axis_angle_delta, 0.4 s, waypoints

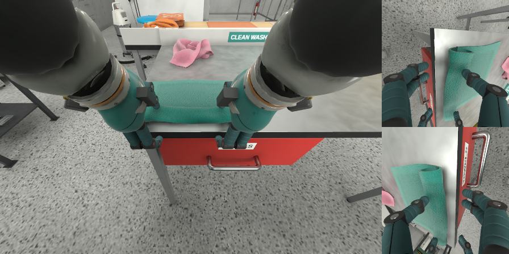R 396 -74 825, 49 9 -87, -87 0 -49, 63, tips 0 -41 146, 12 40 147, -12 40 147. L 396 82 823, 48 -10 -87, 88 0 48, 63, tips 0 41 145, 12 -40 147, -12 -40 147. Base. Head 0 48. Camera 187 0 1036, 67 0 -74, 0 -100 0

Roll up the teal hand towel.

right position: 0.0 0.1 -2.1; rotation: 0.07 -1.00 -0.01 6.3; gripper: 6.4; thumb: 0.0 0.0 0.0; index: 0.0 0.0 0.0; middle: 0.0 0.0 0.0
left position: 0.1 -0.1 -2.2; rotation: 0.00 -1.00 0.01 5.9; gripper: 6.4; thumb: 0.0 -0.1 0.0; middle: 0.0 0.0 0.0
head: -0.1 0.0
